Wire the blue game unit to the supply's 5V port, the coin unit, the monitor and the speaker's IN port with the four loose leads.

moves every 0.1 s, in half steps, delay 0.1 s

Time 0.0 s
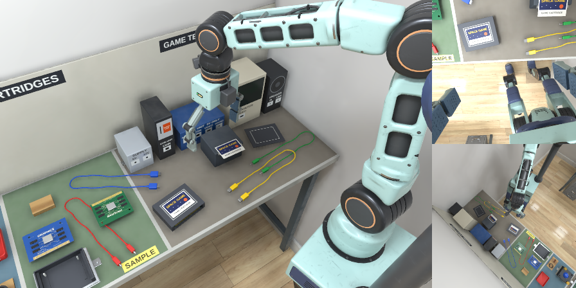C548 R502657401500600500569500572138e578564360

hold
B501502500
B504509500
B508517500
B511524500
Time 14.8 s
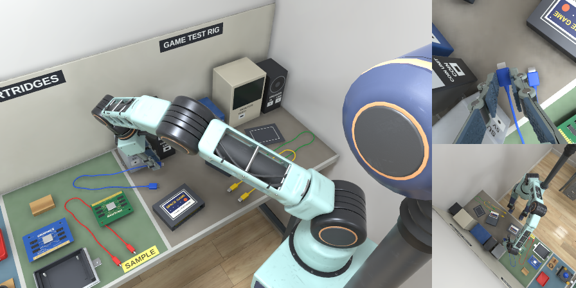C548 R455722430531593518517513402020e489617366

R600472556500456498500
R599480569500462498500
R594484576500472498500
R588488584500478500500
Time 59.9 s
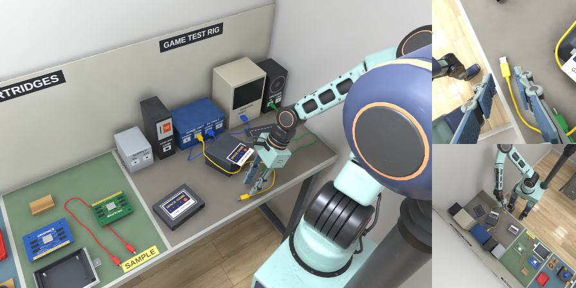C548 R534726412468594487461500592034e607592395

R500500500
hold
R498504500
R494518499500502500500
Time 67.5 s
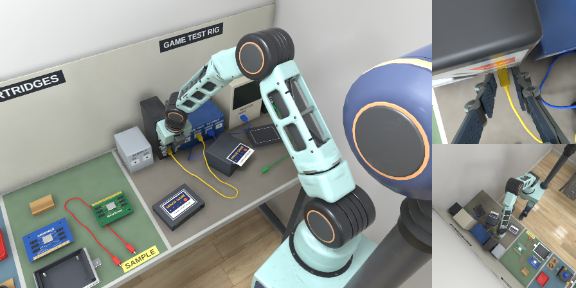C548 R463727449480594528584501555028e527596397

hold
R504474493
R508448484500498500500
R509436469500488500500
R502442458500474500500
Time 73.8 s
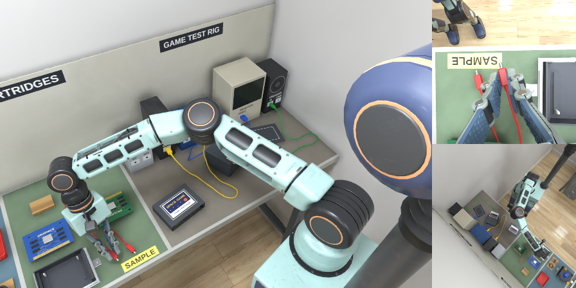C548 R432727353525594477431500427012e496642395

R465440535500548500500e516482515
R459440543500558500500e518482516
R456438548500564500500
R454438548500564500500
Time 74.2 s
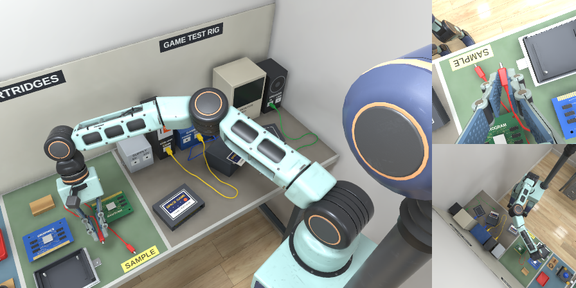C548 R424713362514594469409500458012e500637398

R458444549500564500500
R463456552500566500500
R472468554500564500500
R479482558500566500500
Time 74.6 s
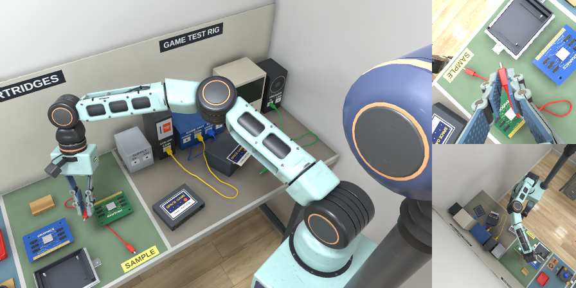C548 R415702373498594466400500507012e504630400

R485494559500566500500e538482530
R490500560500564500500
R488500561500564502500
R488500561502566500500
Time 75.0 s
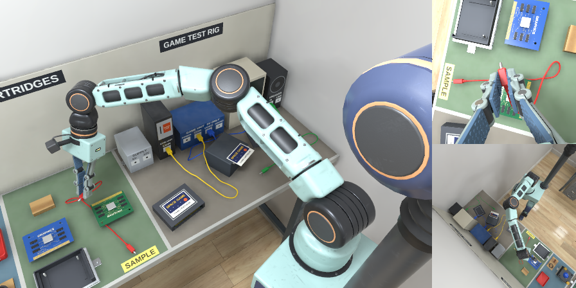C548 R412700387482594471416501554012e511625406

R490500560502564500500
R494502559500566500500
R501502555500566500500e523468501
R512506551502566500500e526460496
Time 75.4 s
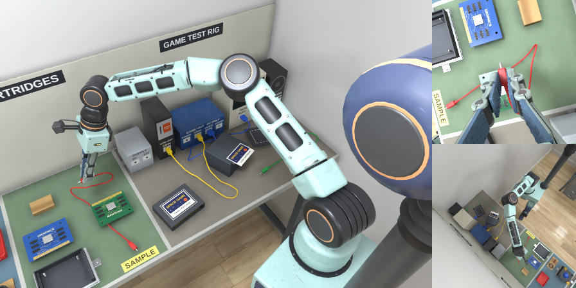C548 R410701400470594483453501588012e517618407

R525510543502564500500
R539514534500564500500
R549516532500566500500
R554518528500568500500
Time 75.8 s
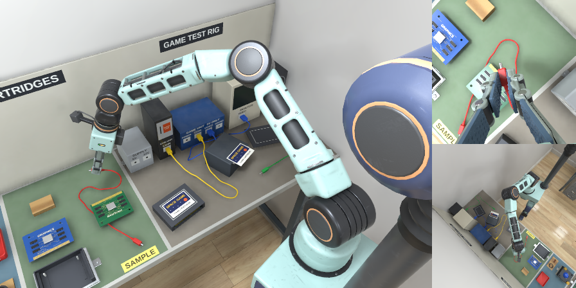C548 R417703408465594499500501600012e522608405

R554518526500566500500
R554518526500566500500e498456455
R554520526500566498500e491466455
R550526527500564498500e481476455
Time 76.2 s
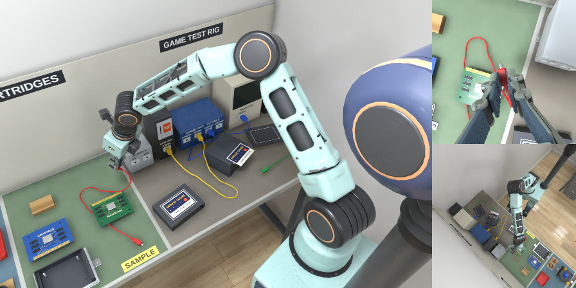C548 R429707414469594516548501587012e525595395

R546530530502564500500e474486461
R538540530502552500500e474500475
R529548528500536500500
R518558524500520500500
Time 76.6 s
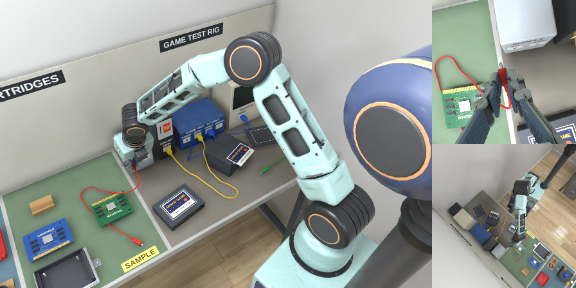C548 R438715421478594527580501560012e520592388

R510558524
R501542520
R496522519500500500500
R495508514
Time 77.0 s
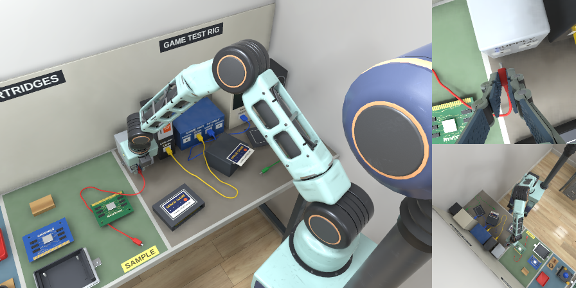C548 R440726426480594528583501555012e515598389

hold
hold
hold
hold
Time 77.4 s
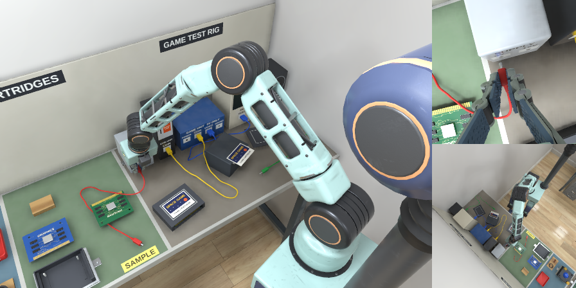C548 R439727427480594528583501555012e514599391

R501502504
R500502510
R497502515
R493500514
R489500515502502501500
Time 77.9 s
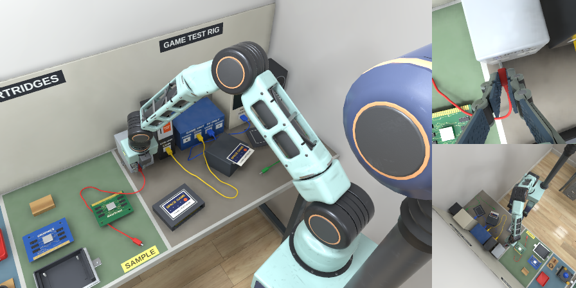C548 R439727429480594528583501555012e515600392

R486498520
R482498527503500503500
R480496529
R483496525505500505500
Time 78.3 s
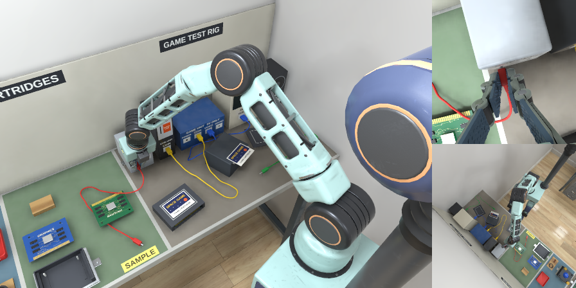C548 R437727431481594528584501555012e514603393

R485496522
R488498517505500503500
R492498510503500503500
R497498503
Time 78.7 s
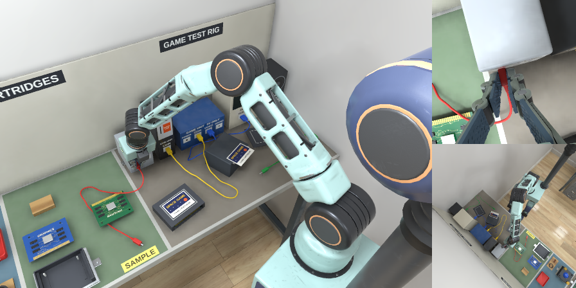C548 R437727431481594528584501555012e514603393

R501498498500500502500
hold
hold
R500500500
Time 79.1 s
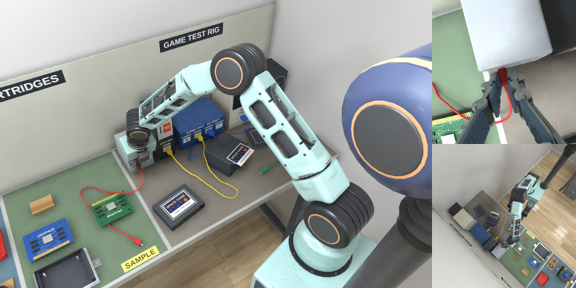C548 R437727431480594528583501555012e514602393

R500500502500500500513
hold
hold
R500500500
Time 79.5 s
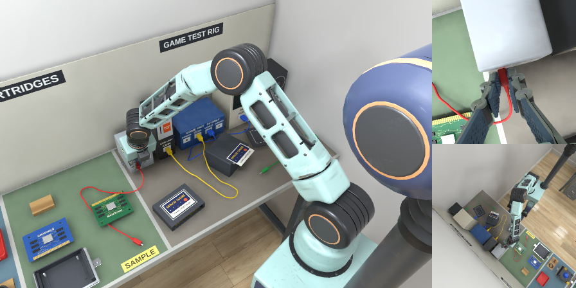C548 R437727431480594528583501555019e514602393

hold
hold
R504474491
R510446481500498500500
R514434472500484500500e544456494
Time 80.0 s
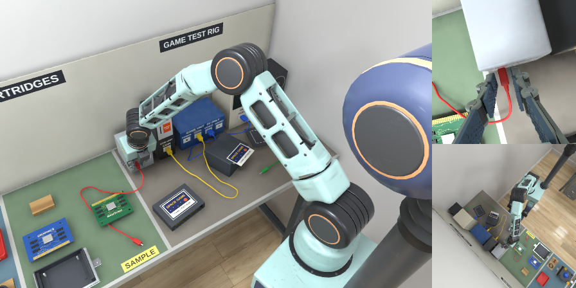C548 R438725431480594528583501555025e515600392

R512444466500468498500e552462504
R506468464500452498500e549478517
R501490463500440498500
R498500466498434499500
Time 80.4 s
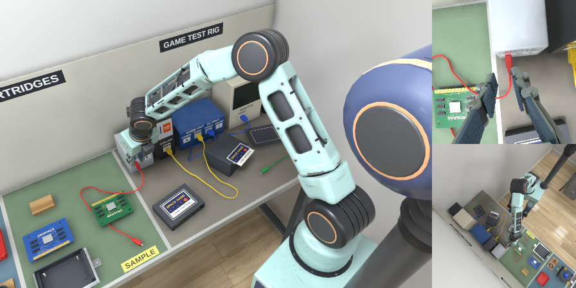C548 R440713423474594524569501572025e525592392

R498502466498434500500
R499502463498434500500
R499502461498432500500
R499502463500432498500e537548561
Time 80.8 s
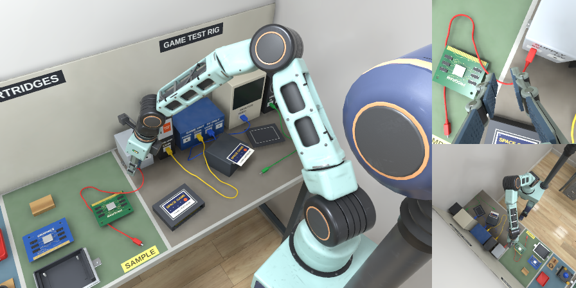C548 R440713415466594508526501597025e534595402

R498500466500434500503
R497500464498434500500
R499502463498432500500
R501502463500432500500
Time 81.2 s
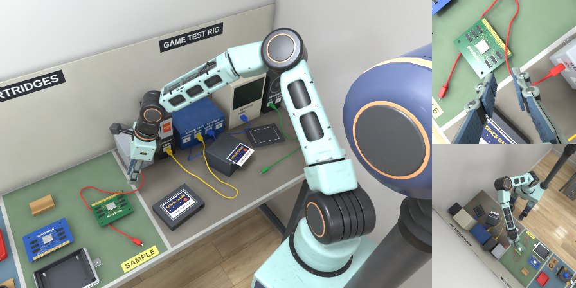C548 R439713407467594491475500597028e541606414

R502500465500432500500
R499500463500432500500
R499500463500434500500e477554516
R499500463500434500500
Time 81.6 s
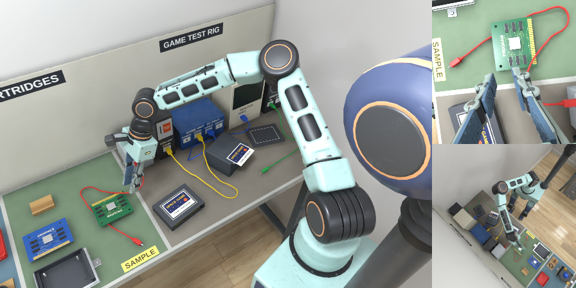C548 R439713400475594476430500572028e540618419

R500500465500434500500
R499500463500432500500
R502500465500434500500
R502500465500434500500
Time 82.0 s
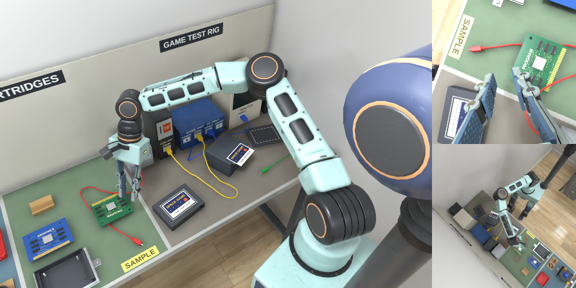C548 R439713391490594467404500528028e532627420

R500500465500434500500e448526480
R500500465500434500500e447528478
R500500467500434500503
R500500467500434500500
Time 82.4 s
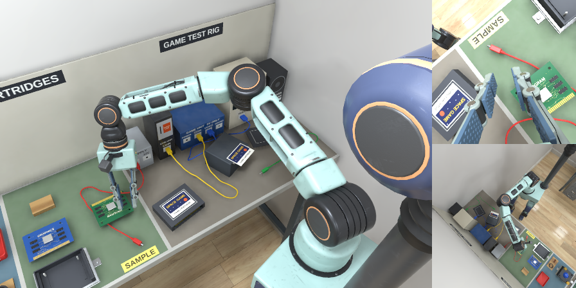C548 R440713384508594467403500477028e521633416

R500500465500434500500
R500500465500434500500
R500504467500436500500
R502526473500448500500e467522475
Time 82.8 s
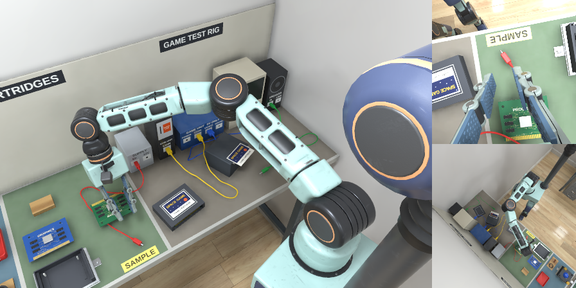C548 R440713376523594475426500433031e510634408

R505552478500462500500
R505558488500478500500
R505550495
R504530499
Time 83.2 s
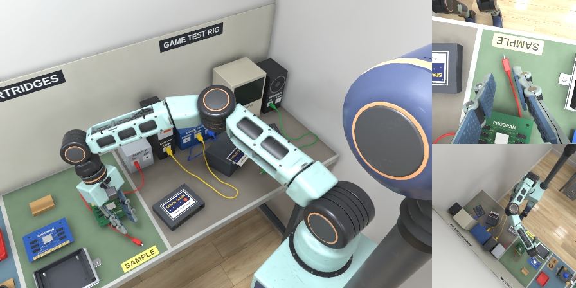C548 R441722371530594483450500414031e504640404

hold
hold
hold
hold
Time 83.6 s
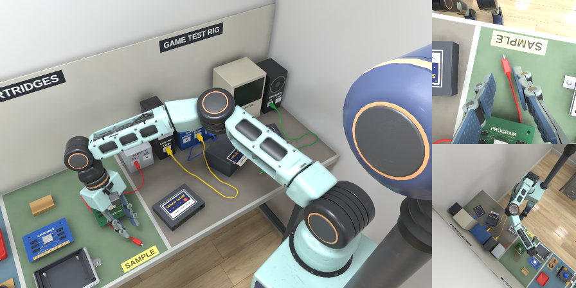C548 R441726371530594483450500414031e504641404

R506518492
R515536484500498500500
R515542484
R512538489e501526506
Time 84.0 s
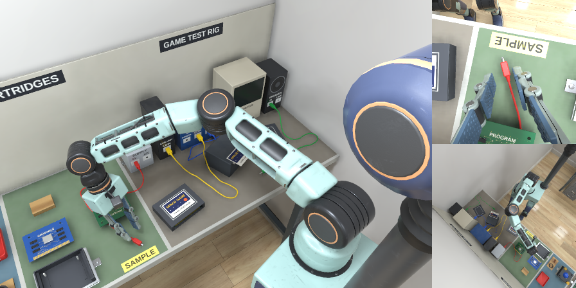C548 R443730369530594483450500413031e504643405

R507534494e501522504
R503526497e500514502
R502516500
hold
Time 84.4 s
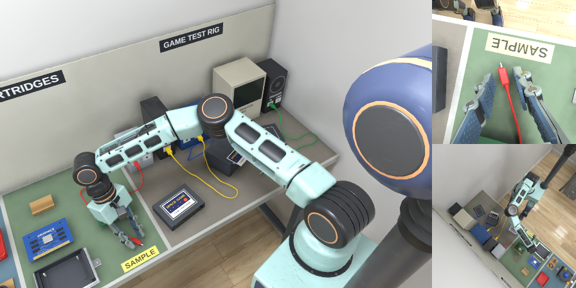C548 R444737368530594483450500413031e504647405

hold
R500498500500500500469
hold
hold
